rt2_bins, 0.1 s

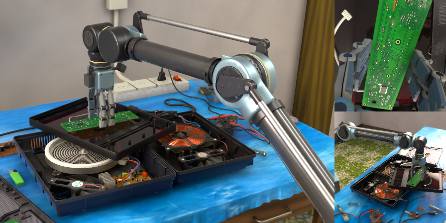R 937 643 98, 0 -1 -100, -85 -53 1, 65. Camera -644 451 772, 92 -1 -38, 1 -100 4

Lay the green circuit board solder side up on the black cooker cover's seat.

0 125 123 133 129 128 134 138
